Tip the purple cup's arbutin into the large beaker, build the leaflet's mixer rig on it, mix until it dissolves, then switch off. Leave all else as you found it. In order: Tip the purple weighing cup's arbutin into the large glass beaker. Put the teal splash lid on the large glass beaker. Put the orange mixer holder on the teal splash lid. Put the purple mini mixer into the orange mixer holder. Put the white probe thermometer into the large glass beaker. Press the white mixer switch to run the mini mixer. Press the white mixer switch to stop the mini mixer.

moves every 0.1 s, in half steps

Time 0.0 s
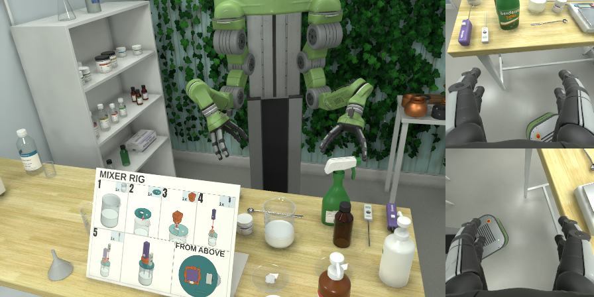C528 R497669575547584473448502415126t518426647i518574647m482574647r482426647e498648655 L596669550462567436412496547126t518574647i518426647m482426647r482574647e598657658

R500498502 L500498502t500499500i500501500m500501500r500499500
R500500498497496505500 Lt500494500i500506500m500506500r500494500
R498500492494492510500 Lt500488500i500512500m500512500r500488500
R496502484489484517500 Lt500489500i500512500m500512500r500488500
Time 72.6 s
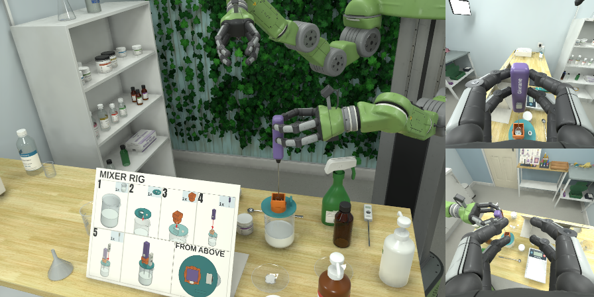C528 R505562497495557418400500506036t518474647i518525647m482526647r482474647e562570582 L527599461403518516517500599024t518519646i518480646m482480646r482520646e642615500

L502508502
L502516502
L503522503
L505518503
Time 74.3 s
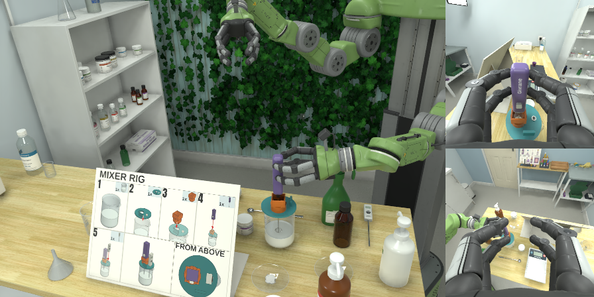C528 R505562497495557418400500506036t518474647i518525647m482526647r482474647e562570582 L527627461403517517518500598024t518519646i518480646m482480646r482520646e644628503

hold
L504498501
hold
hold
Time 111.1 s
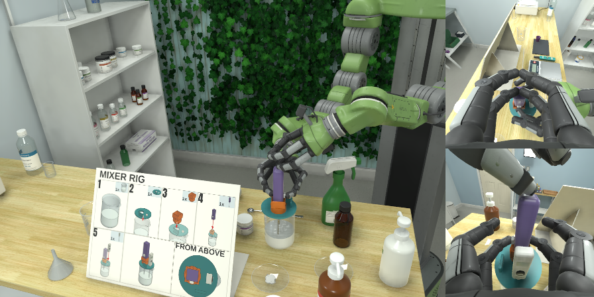C528 R527642460481521404402487517069t519459646i518545645m482521646r482479646e589642578 L525620461418556513517501599000t518505646i518492646m482493645r482506645e634605499

hold
hold
hold
hold
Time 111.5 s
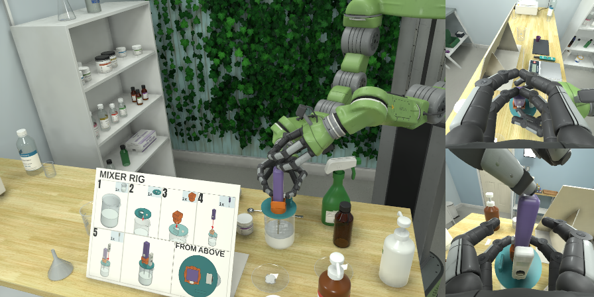C528 R527642460481521404402487517069t519459646i518545645m482521646r482479646e589642578 L525620461418556513517501599000t518505646i518492646m482493645r482506645e634605499

hold
hold
hold
hold
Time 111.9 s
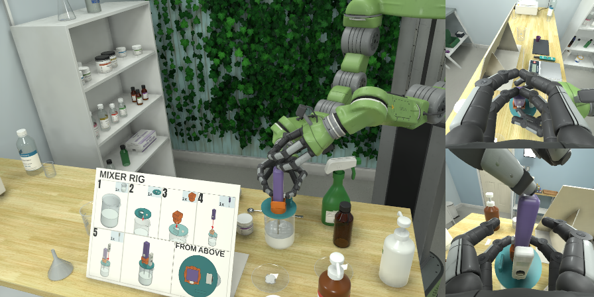C528 R527642460481521404402487517069t519459646i518545645m482521646r482479646e589642578 L525620461418556513517501599000t518505646i518492646m482493645r482506645e634605499

hold
hold
hold
hold
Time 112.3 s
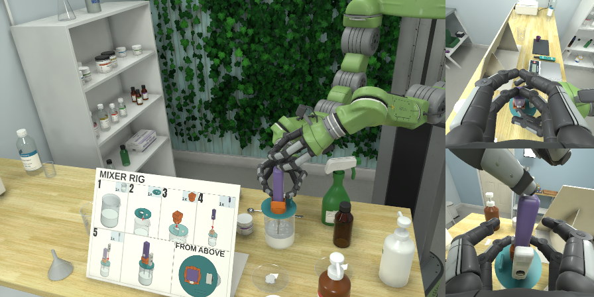C528 R527642460481521404402487517069t519459646i518545645m482521646r482479646e589642578 L525620461418556513517501599000t518505646i518492646m482493645r482506645e634605499

hold
hold
Li500503499
hold
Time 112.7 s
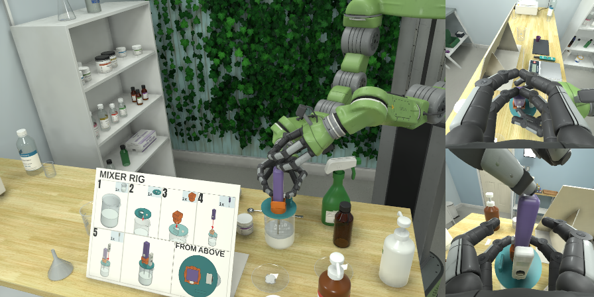C528 R527642460481521404402487517069t519459646i518545645m482521646r482479646e589642578 L525620461418556513517501599000t518505646i518492646m482493645r482506645e634605499

hold
hold
hold
hold
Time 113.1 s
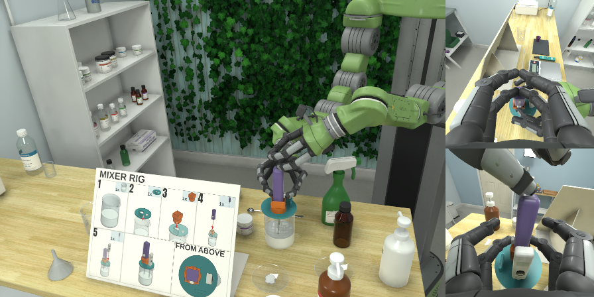C528 R527642460481521404402487517069t519459646i518545645m482521646r482479646e589642578 L525620461418556513517501599000t518505646i518492646m482493645r482506645e634605499

hold
hold
hold
hold
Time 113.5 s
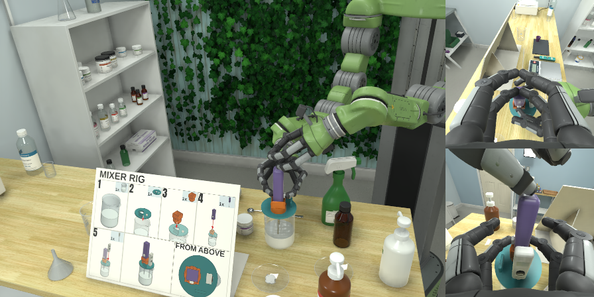C528 R527642460481521404402487517069t519459646i518545645m482521646r482479646e589642578 L525620461418556513517501599000t518505646i518492646m482493645r482506645e634605499

hold
hold
hold
hold
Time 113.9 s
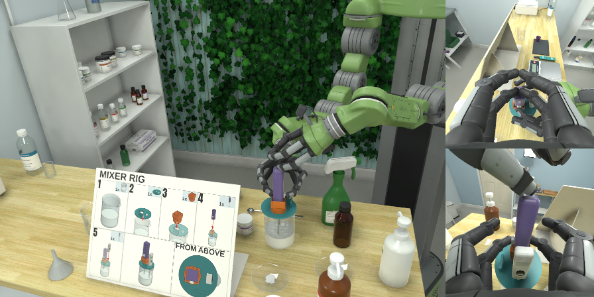C528 R527642460481521404402487517069t519459646i518545645m482521646r482479646e589642578 L525620461418556513517501599000t518505646i518492646m482493645r482506645e634605499

hold
hold
hold
hold
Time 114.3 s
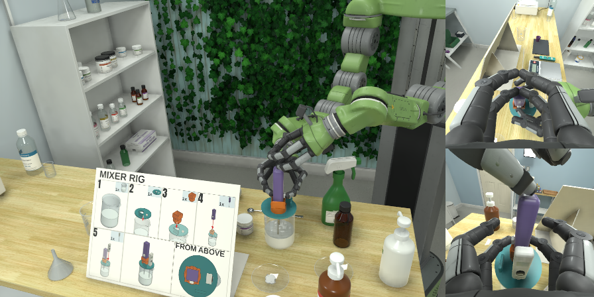C528 R527642460481521404402487517069t519459646i518545645m482521646r482479646e589642578 L525620461418556513517501599000t518505646i518492646m482493645r482506645e634605499

hold
hold
hold
hold
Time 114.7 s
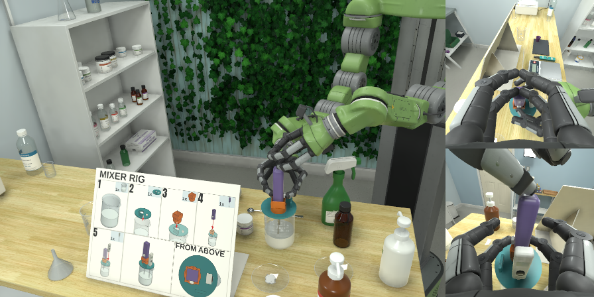C528 R527642460481521404402487517069t519459646i518545645m482521646r482479646e589642578 L525620461418556513517501599000t518505646i518492646m482493645r482506645e634605499

hold
hold
hold
hold
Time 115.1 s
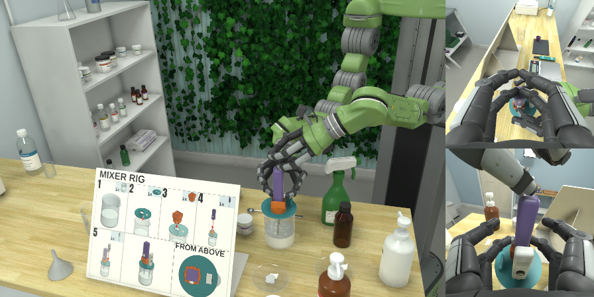C528 R527642460481521404402487517069t519459646i518545645m482521646r482479646e589642578 L525620461418556513517501599000t518505646i518492646m482493645r482506645e634605499

hold
hold
hold
hold
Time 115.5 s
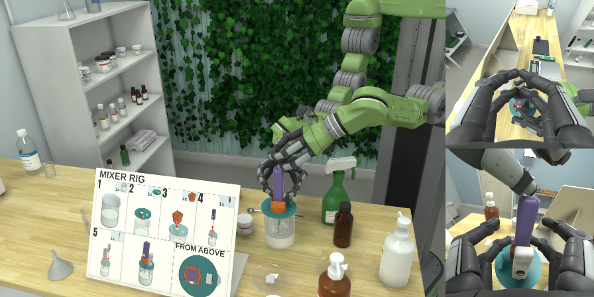C528 R527642460481521404402487517069t519459646i518545645m482521646r482479646e589642578 L525620461418556513517501599000t518505646i518492646m482493645r482506645e634605499

hold
hold
hold
hold
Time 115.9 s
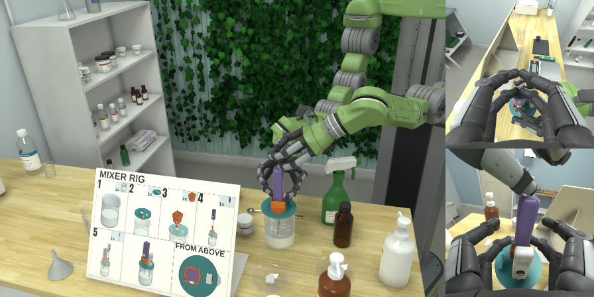C528 R527642460481521404402487517069t519459646i518545645m482521646r482479646e589642578 L525620461418556513517501599000t518505646i518492646m482493645r482506645e634605499

hold
hold
hold
hold
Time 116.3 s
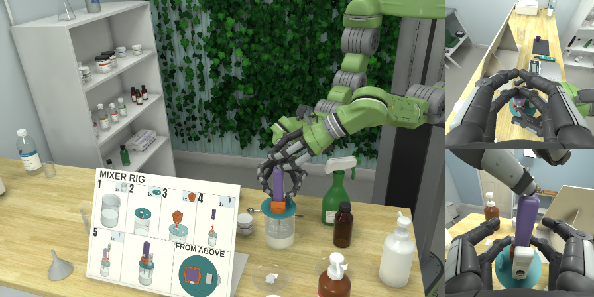C528 R527642460481521404402487517069t519459646i518545645m482521646r482479646e589642578 L525620461418556513517501599000t518505646i518492646m482493645r482506645e634605499

hold
hold
hold
hold
